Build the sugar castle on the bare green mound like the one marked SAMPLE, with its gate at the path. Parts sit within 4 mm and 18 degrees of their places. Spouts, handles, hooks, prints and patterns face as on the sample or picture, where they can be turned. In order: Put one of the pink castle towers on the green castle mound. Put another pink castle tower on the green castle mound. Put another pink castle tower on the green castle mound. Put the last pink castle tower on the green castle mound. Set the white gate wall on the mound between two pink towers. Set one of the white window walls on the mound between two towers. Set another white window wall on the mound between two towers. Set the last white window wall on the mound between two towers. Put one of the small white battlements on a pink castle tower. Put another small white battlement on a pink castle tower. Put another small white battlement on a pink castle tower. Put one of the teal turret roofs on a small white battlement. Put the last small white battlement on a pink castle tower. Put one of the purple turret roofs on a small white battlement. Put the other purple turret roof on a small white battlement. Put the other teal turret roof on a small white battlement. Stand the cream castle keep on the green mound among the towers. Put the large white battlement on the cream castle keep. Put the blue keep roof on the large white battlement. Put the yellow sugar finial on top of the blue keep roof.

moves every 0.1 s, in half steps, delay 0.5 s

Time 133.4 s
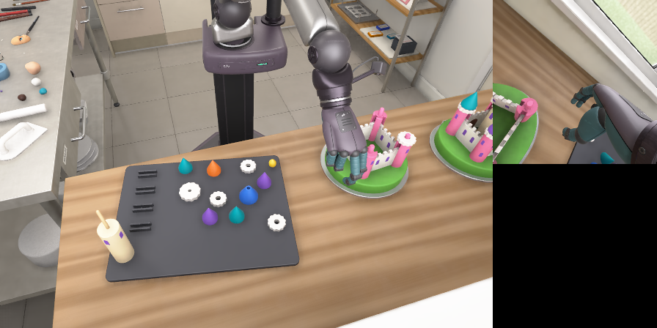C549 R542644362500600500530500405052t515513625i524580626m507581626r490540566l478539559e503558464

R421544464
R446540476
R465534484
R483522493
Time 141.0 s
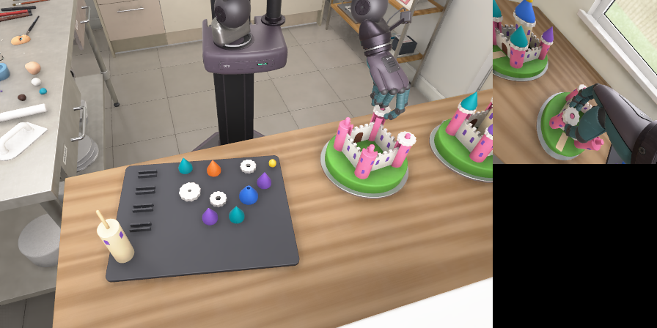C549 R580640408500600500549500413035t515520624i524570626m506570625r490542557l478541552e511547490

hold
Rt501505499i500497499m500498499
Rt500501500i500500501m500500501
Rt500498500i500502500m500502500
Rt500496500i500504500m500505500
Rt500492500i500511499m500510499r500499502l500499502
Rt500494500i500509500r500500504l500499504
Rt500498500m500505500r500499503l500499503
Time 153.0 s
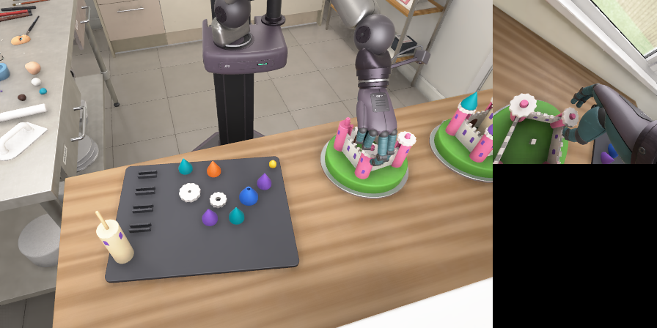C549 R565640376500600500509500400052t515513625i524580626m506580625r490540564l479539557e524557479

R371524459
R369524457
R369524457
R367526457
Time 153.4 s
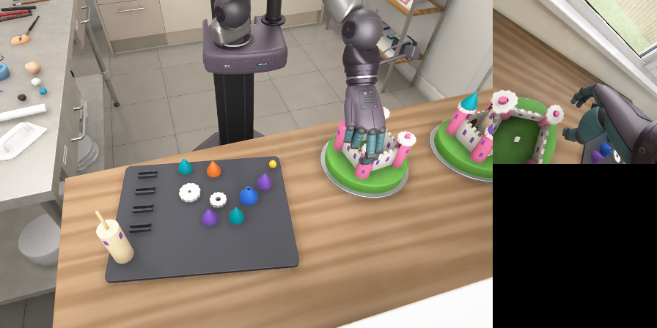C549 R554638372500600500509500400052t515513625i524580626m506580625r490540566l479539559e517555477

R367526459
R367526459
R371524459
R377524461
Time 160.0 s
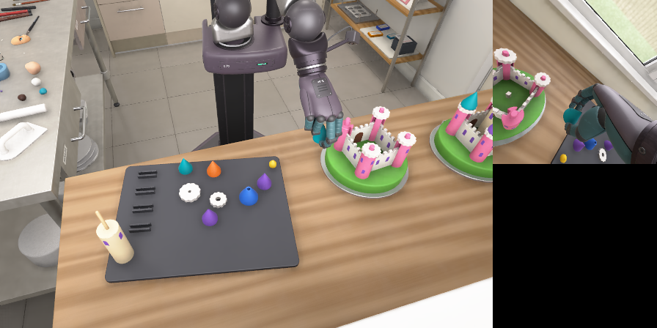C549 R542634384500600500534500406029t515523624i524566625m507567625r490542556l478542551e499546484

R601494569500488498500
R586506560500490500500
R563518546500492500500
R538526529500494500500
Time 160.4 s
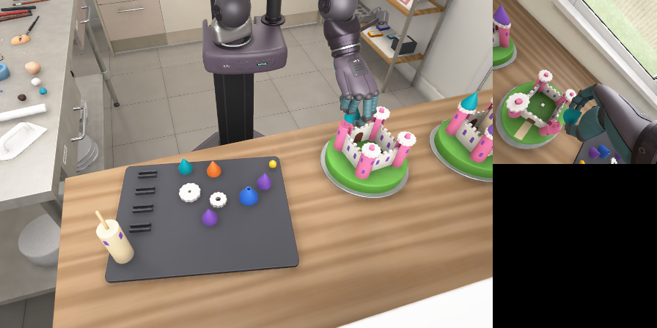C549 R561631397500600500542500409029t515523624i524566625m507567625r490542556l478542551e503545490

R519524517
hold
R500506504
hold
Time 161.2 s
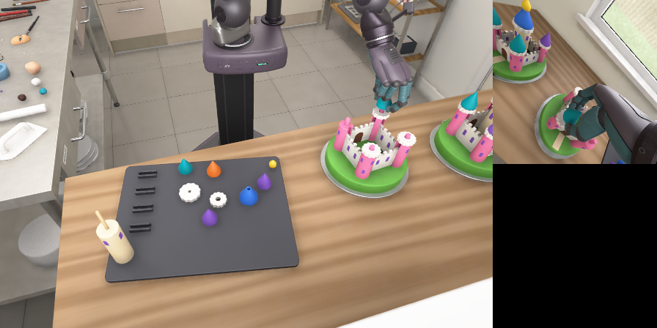C549 R579634408500600500549500413029t515523624i524566625m507567625r490542556l478542551e510546492

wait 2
R498502502
R498508502502500500500
R498518504
R498524502
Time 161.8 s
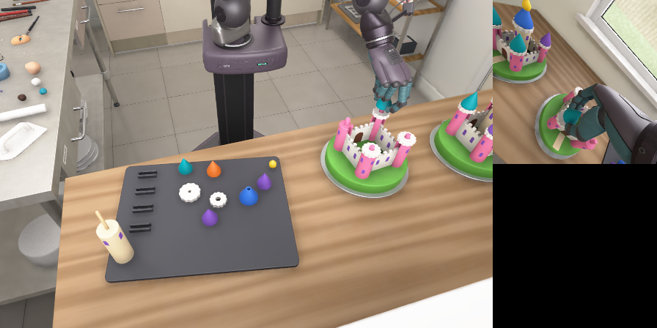C549 R579634408500600500549500413029t515523625i524566625m507567625r490543556l478542551e510546491

R498522502
R498518502
hold
hold
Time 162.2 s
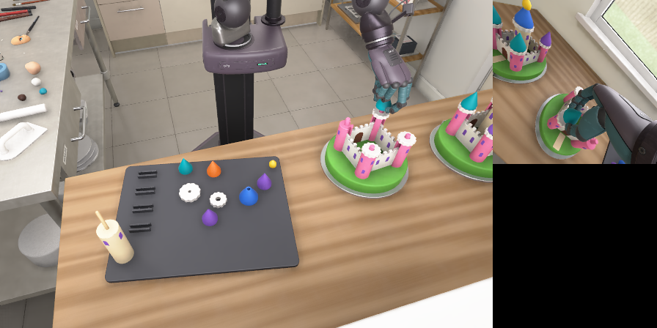C549 R579636408500600501549500413029t514523625i524566625m507567625r490543556l478542551e510546491

hold
Rt501510498i499496499m499495498
Rt500503500i500499500m500498500
Rt500499500i500501500m500501500
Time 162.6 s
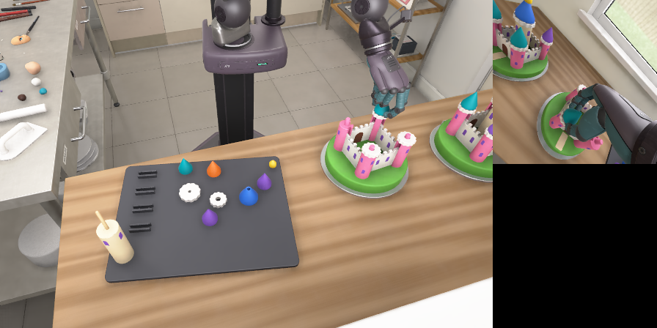C549 R580639408500600501549501413029t514523625i524566625m507567625r490543556l478542551e511547490

Rt500497500i500503500m501503500
Rt500495500i500505500m500505500
Rt501489499i500513500m500514500r500498504l500499504
Rt501493500i500511500m500511500l500499503
Rm500506500r500498507l501498505
Rl500500503
Rt500501500r500500504l500500503
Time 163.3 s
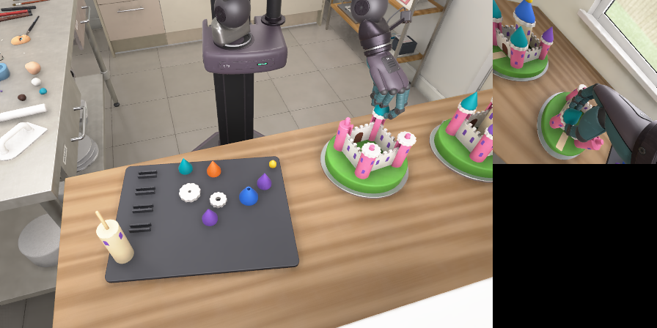C549 R580639408500600501549501413035t514520625i524569625m507570625r490543556l478542551e511547490

Rr500500502l500500502
Rr500500502
R498494502r500500502l501500501
R498480502l501500501
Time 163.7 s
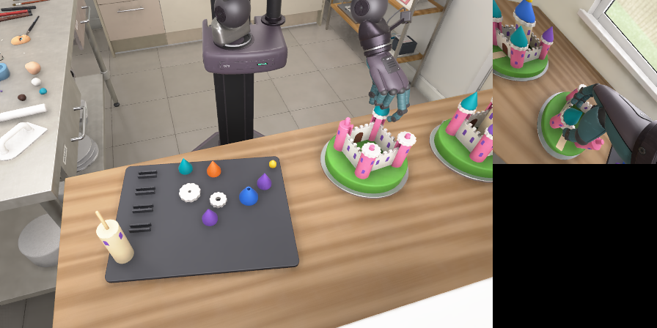C549 R580639408500600501549501413053t515512625i524580625m507580625r490540562l478540556e511547490

R496464500
R488444497l500500501
R473438492500498500500l500499501
R442454476498496500500
R411484462500494500500
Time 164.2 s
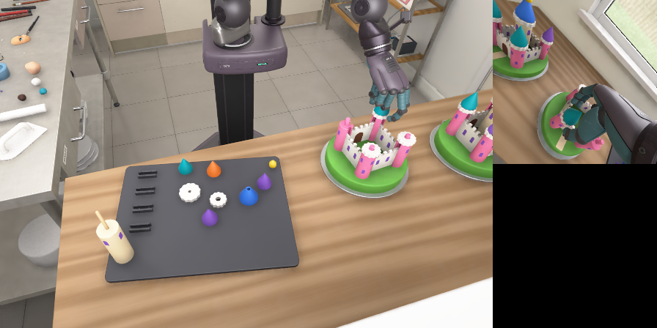C549 R580639408500600501549501413052t515513625i524580625m507580625r490541566l478540558e511547490

R384512450500494500500
R374526445500492500500
R370534443500492500500
R372536443498492500500
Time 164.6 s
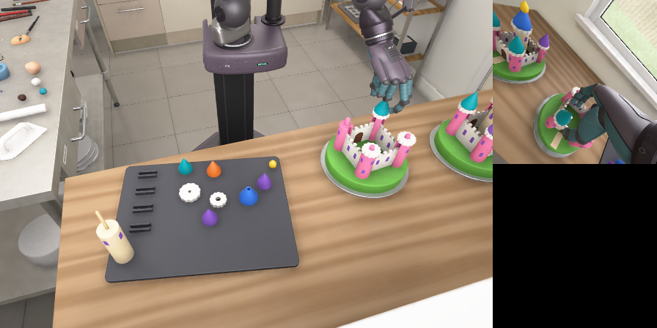C549 R576630407500600500549500413052t515513625i524580625m507580625r490541566l478539559e507545492

R372536443498494500500
R372538443500492500500
R370536443500492500500
R370536443500492500500
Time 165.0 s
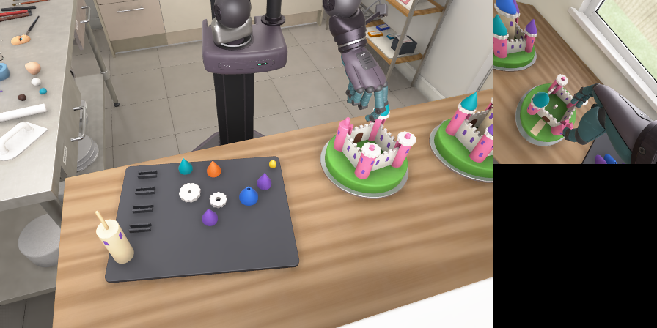C549 R557633398500600501553501415052t515513625i524580625m507580625r490541566l478539559e498544489

R370536443500492498500
R370536443498492500500
R370538443498492500500
R372536443498492500500
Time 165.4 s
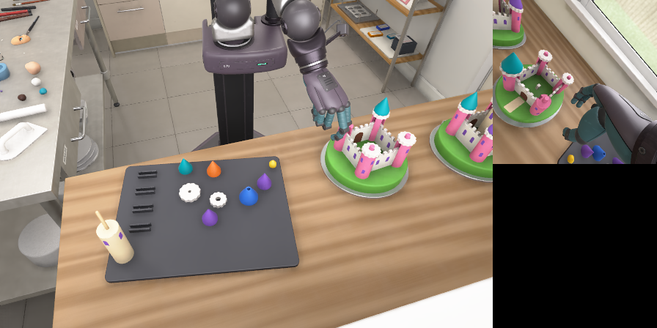C549 R537639389500600501556501417052t515513625i524580625m507580625r490541566l478539559e489546482

R372538443
R372538443500494500500e434546451
R376538445500492500500e436548450
R382538448e441552454
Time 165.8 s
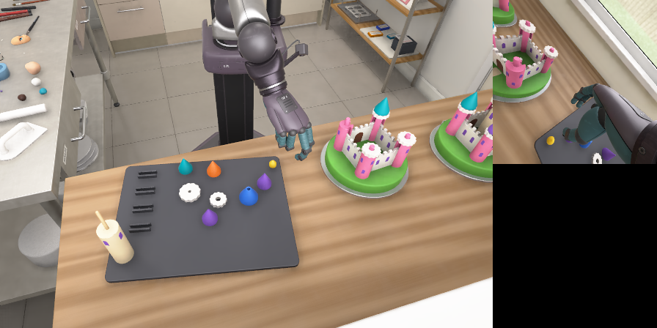C549 R516645380500600500560500420052t515513625i524580625m507580625r490541566l478539559e478550474

R397538455500494500500e445550458
R413538464498494500500e453546463
R440534476e466538472
R463532487
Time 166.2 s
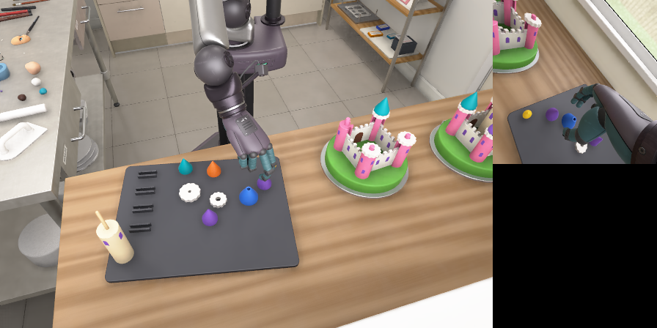C549 R496652371500600500563500422052t515513625i524580625m507580625r490541566l478539559e467556466

R484522495500500500500
R494510498
hold
hold
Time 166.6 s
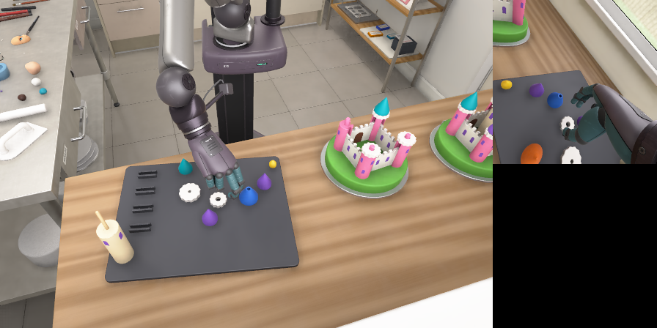C549 R480658364500600500566500425052t515513625i524580625m507580625r490541566l478539559e458564460

hold
hold
hold
hold
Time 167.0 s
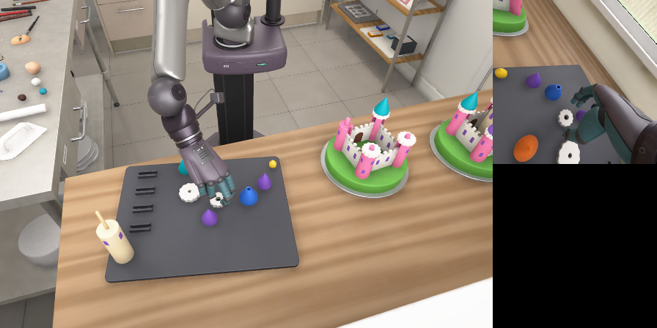C549 R478661363500600500566500425052t515513625i524580625m507580625r490541566l478539559e457566459

hold
hold
hold
R502516502
R502534500
R502544500
R500542500
R500528502
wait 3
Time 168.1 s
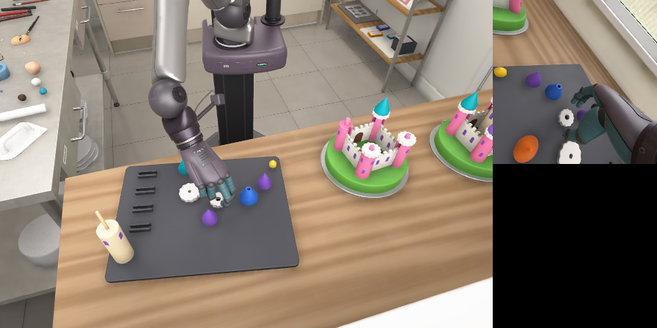C549 R479663363500600500566500425052t515513625i524580625m507580625r490541566l478539559e457567458

hold
hold
Rt500505500i500495500m500495500
hold
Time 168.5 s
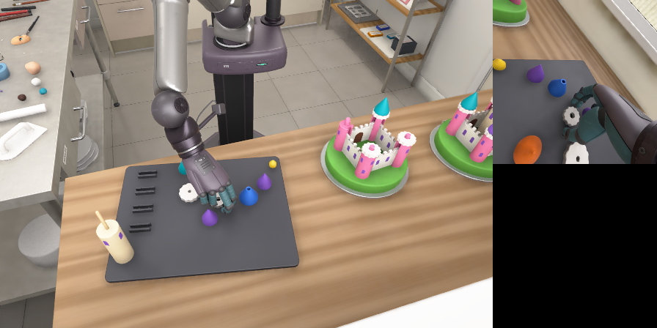C549 R479668363500600500566500425052t515513625i524580625m507580625r490541566l478539559e455570456

Rt500505500i500495500m500495500
Rt500505500i500495500m500495500
Rt500505500i500495500m500495500
Rt500505500i500495500m500495500
Rt500506500i500495500m500495500
Rt500502500i500495500m500495500
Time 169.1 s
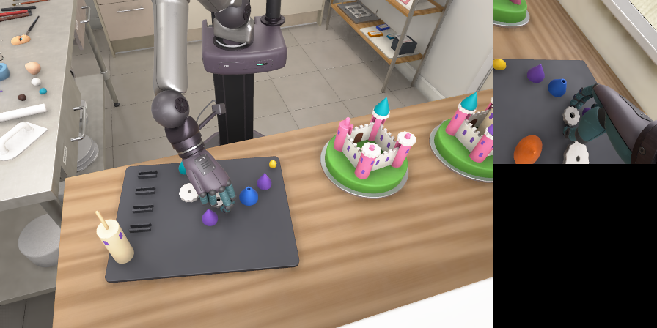C549 R479668363500600500566500425045t515516625i524575625m507575625r490541566l478539559e455570456

Rt500504499i500499500m500499500
Rt501509498i499498499m500498499r500500499l501500499
Rt501514497i499497498m500497498r500500497l501500497
Rt501514498i499495499m500496499
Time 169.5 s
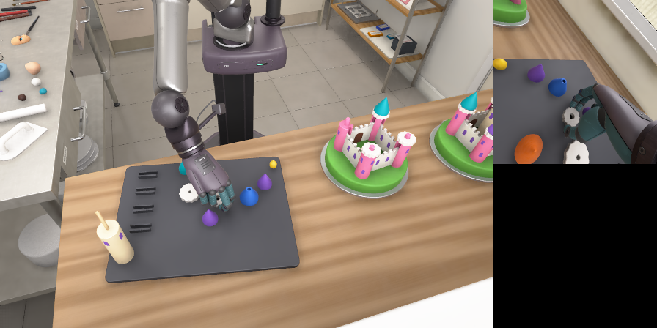C549 R479668363500600500566500425036t515518625i524569626m507569626r490541566l478539559e456570456

R500498502i499494499m500494498r500500497l501500497
R500484502r500500497l501501497
R504466504500502500500
R515442509500506500500r500500497l500500498
R529426516500510500500t500512498l500500498
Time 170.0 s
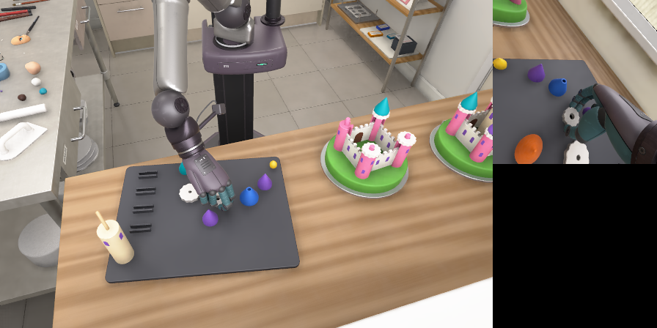C549 R479668363500600500566500425035t515520624i524570625m507569625r490540564l479539558e455570456

R554418528500512500500r500501497
R575418539500514500500
R596426549500516500500r500501498l500501499
R608436554500518500500
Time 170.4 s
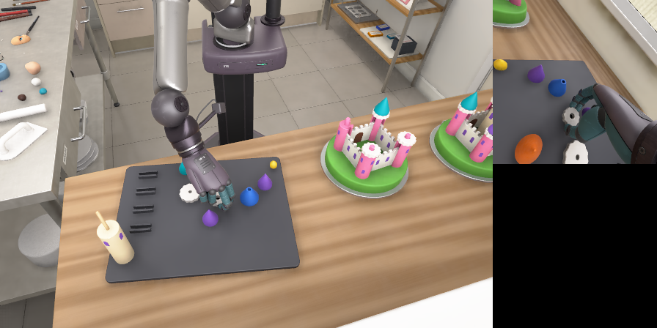C549 R479666363500600500565500424034t515520625i524570625m507569625r490540561l479540554e457567458

R616448558500518500500
R621456560500518500500r499501499l500501499
R623460561500518500500
R623462561500516500500
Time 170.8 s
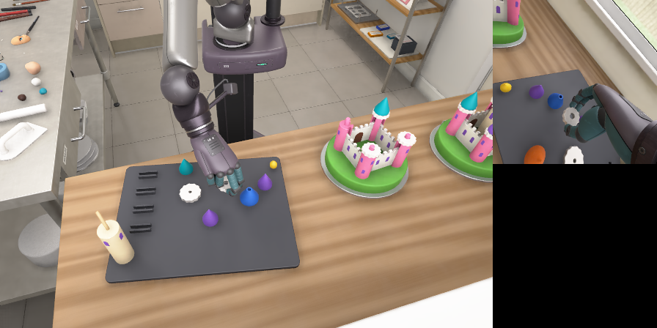C549 R488653367500600500560500420034t515520624i524570625m507569625r490541558l479540552e466557466

R623462561500516500500
R621464562500518500500
R621464562500518500500
R621464562500518500500
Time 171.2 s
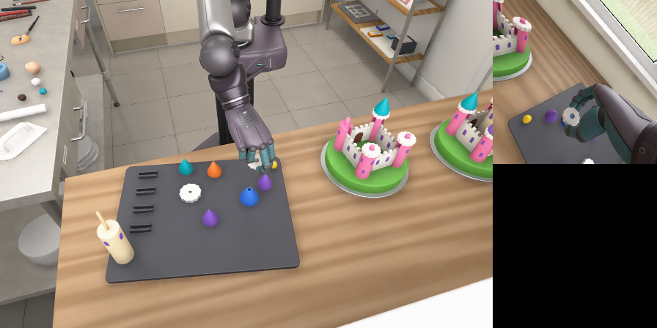C549 R507645376500600500552500414034t515520624i524570625m507569625r490542557l478541551e479549475

R619466560500516498500
R612468558500516498500
R600476551500514498500
R583484544500512500500
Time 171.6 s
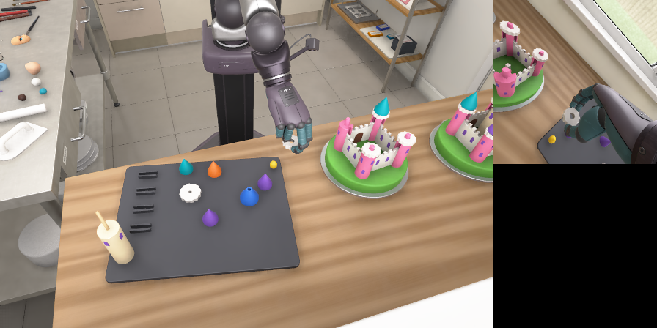C549 R527639385500600500543501410034t515520624i524570625m507569625r490542556l478541551e491545484

R560498532500510500500
R542506523
R521508513
R509504507
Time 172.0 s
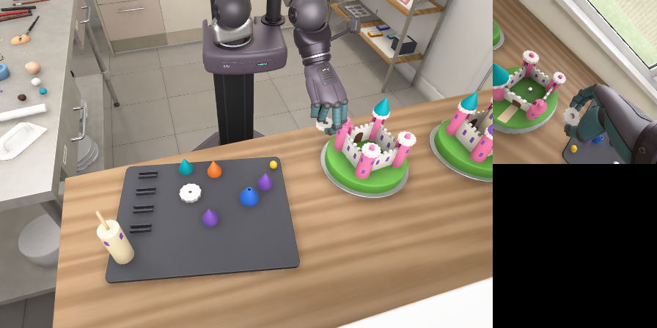C549 R546634394500600500535500406034t515520624i524570625m507569625r490542556l478541551e500544492

hold
hold
hold
hold
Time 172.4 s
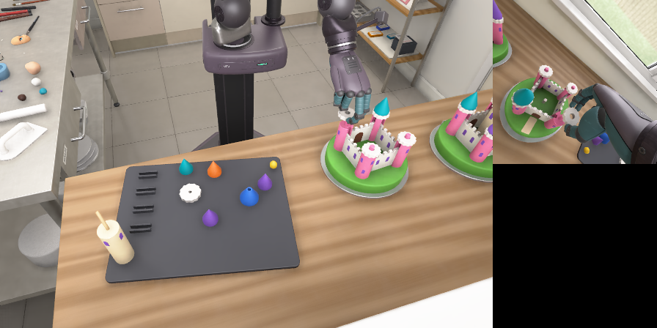C549 R556634399500600500530500405034t515520624i524570625m507569625r490542556l478541551e505544493

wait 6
R496498500
hold
hold
hold
R498502504
R498508504
R498518504
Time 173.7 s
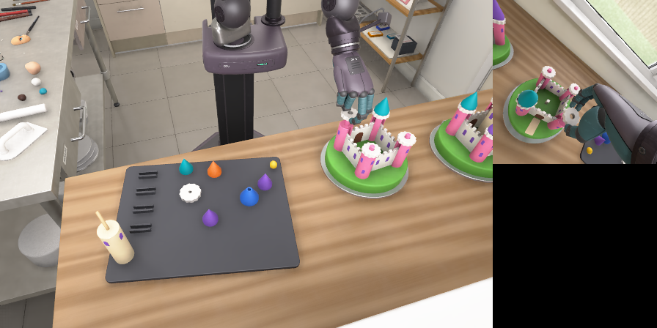C549 R557634399500600500530500405034t515520624i524570625m507569625r490542556l478541551e505544493

R498524502
R498528502
R498528502
R496524502
R498518502
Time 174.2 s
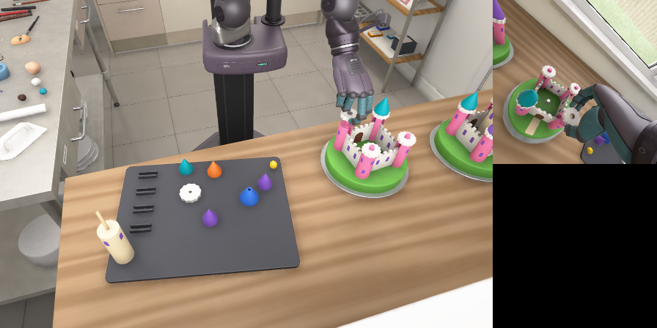C549 R557636399500600500530500405034t515520624i524570625m507569625r490542556l478541551e505544493

hold
R498504502
hold
hold
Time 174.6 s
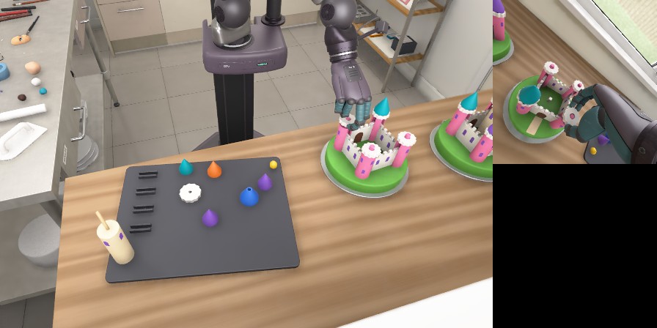C549 R557640399500600500530500405034t515520624i524570625m507569625r490542556l478541551e507545492

Rt501506499i500497499m500497499
Rt500499500i500499500m500500501
Rt500498500i500502500m500502500
Rt500496500i500505500m500504500
Rt500492500i500510500m500510500r500500502l500499501
Rt500494500m500509500r500499504l501497503
Rt500498500l501498505
Rr500499506
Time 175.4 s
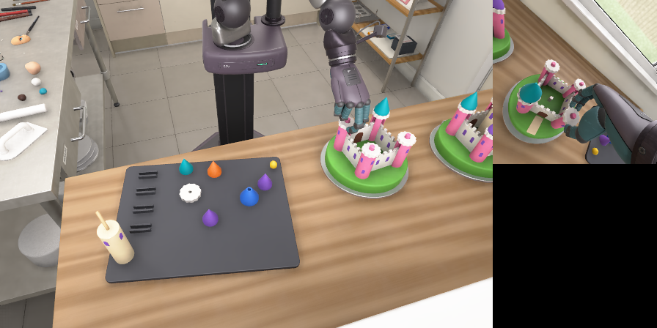C549 R557642399500600500530500405037t515518625i524570625m507570626r490542556l478541551e507545491

R496488500
R494474500r500499504l500500502
R479466491r500500502
R456470475r500500502l500500502
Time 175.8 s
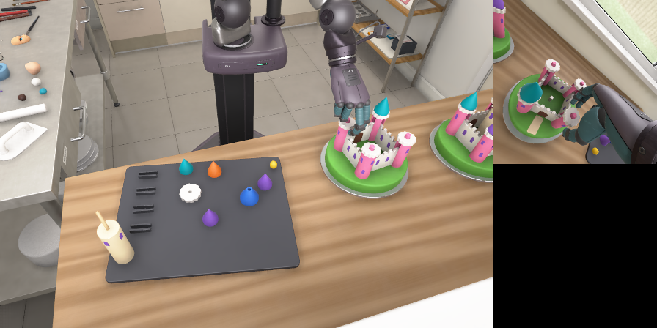C549 R557642399500600500530500405052t515512625i524579625m507579625r490541559l478539553e507545491

R427484457
R404500443l501500502
R387512434
R379518430
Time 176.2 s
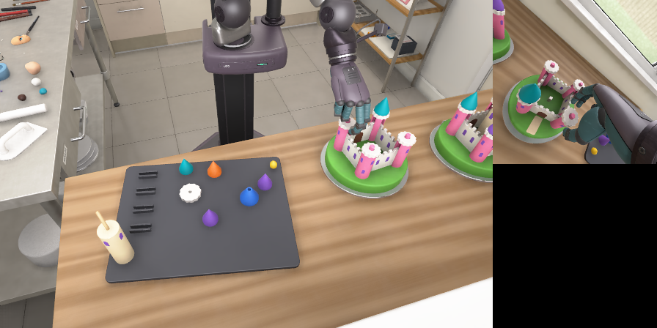C549 R556639399500600500530500405052t515513625i524580625m507580625r490540565l478539557e506545492

R377520429
R377520429
R377520429
R374522427
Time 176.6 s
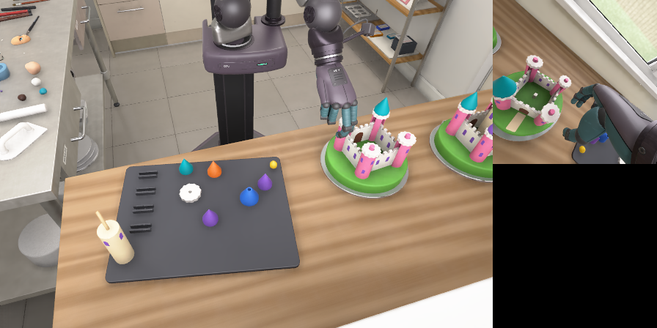C549 R543638391500600501530501405052t515513625i524580625m507580625r490540566l479539559e501545488

R374522427
R374522427
R375522429
R375522429498500500500
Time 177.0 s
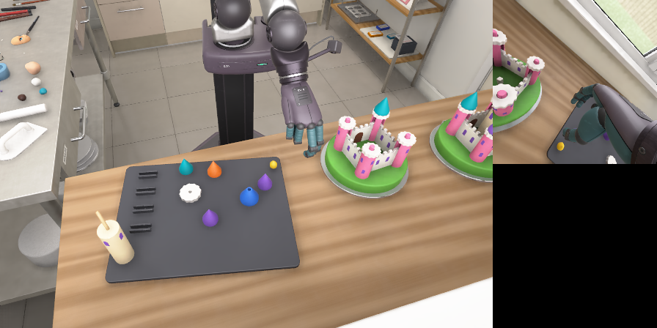C549 R523642379500600501530501405052t515513625i524580625m507580625r490540566l479539559e492547480

R379522428
R383522432
R393524437
R408526446
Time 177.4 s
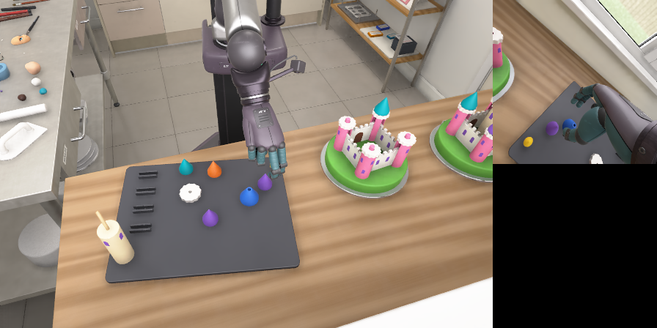C549 R503645368500600501530501405052t515513625i524580625m507580625r490540566l479539559e482552470

R429528461
R454528475
R473524488
R488516495
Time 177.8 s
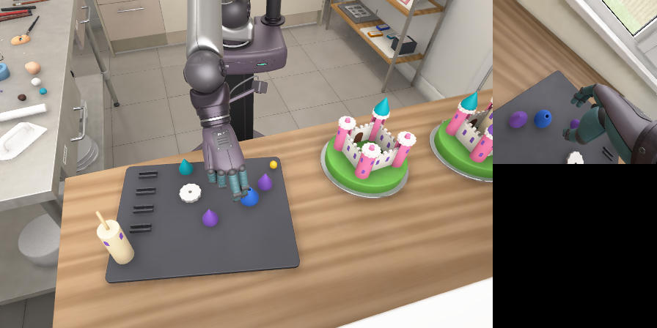C549 R484649356500600500530500405052t515513625i524580625m507580625r490540566l479539559e472559461

hold
hold
hold
hold
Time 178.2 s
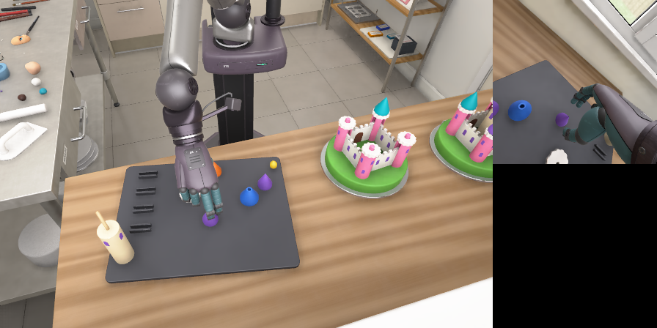C549 R475654351500600500530500405052t515513625i524580625m507580625r490540566l479539559e466565456

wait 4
R502498502
hold
hold
hold
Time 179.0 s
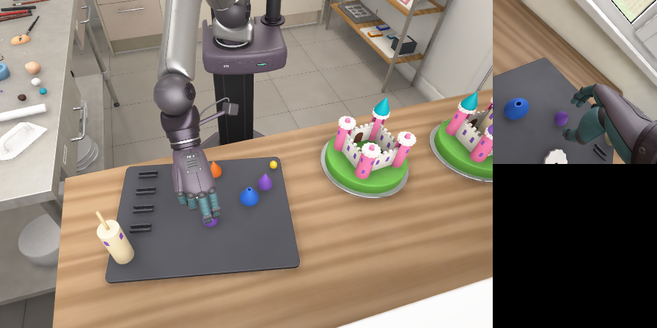C549 R474655350500600500530500405052t515513625i524580625m507580625r490540566l479539559e466565456

hold
R502516500t500503500i500499500m500499500
R502534498t501507499i499496500m500497499r500500498l500500499
R504556498t500502500i500499500m500499500r500500499l500501500
R502564498t500506500i500496500m500496500r500500499l500500499
R502558500t500499500i500499500m500499500r500500501l500500501
R500546502m500499500
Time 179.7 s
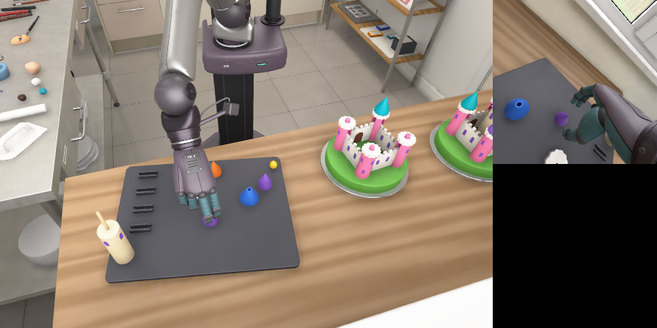C549 R474655350500600500530500405052t515513625i524580625m507580625r490540566l479539559e466566456

R500528502i500501500
hold
R500504502
hold
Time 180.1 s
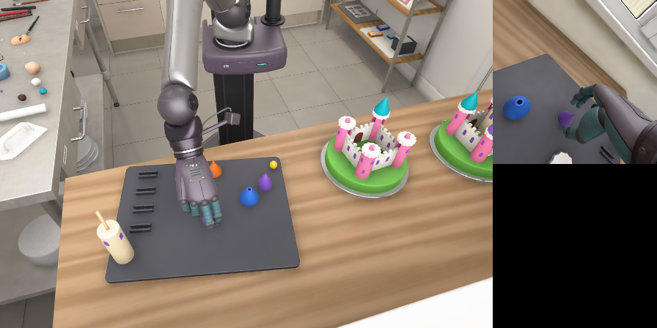C549 R475664350500600500530500405043t515519624i524577625m507577625r490540565l478539559e465570452

hold
hold
Rt500505500i500495500m500495500
hold
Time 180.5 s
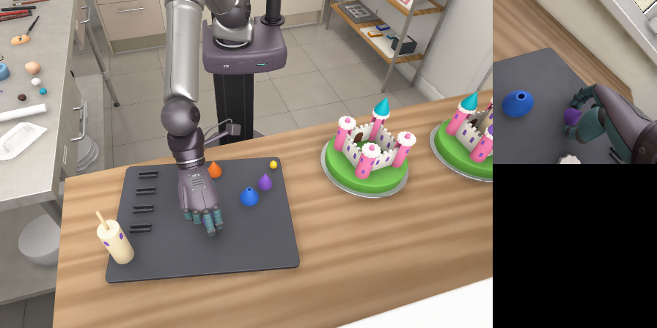C549 R475668350500600500530500405045t515517624i524577625m507577625r490540566l478539560e464571451

Ri500495500m500495500
Rt500504500i500495500m500495500
Ri500495500m500495500
Rt500503500i500495500m500495500
Rt500504500i500495500m500498500
Rt500499500i500495500m500501500
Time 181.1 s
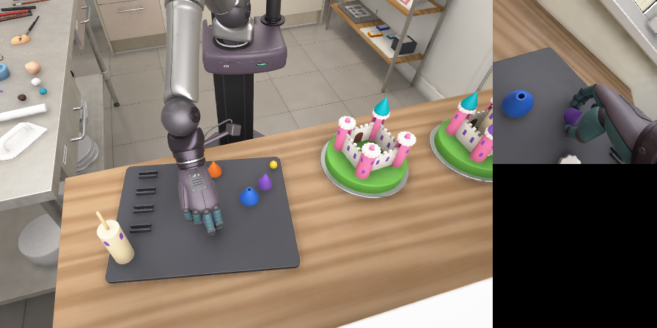C549 R475668350500600500530500405038t515520624i524573625m507573625r490540566l478539560e464571451

Ri500494500
Rt500505499i500498499m500497499
Rt501511498i499498499m499495499r500500498l501500498
Rt501515497i499497498m499494498r500500497
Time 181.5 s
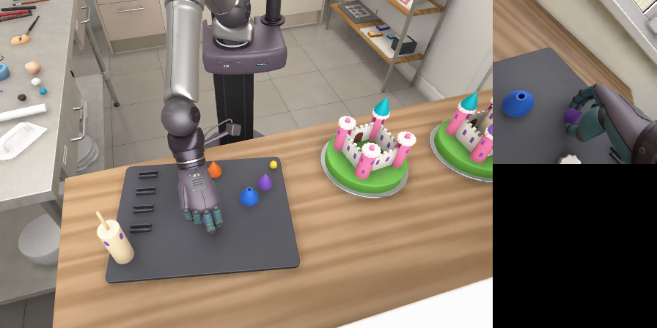C549 R475668350500600500530500405032t515522624i524568625m507568625r490540566l478539560e464571451

R500498502t501513498i499495499l501500497
R502484502r500500497
R506468504m500494499r500500497l501500497
R523448508t501509498m500495499r500500497
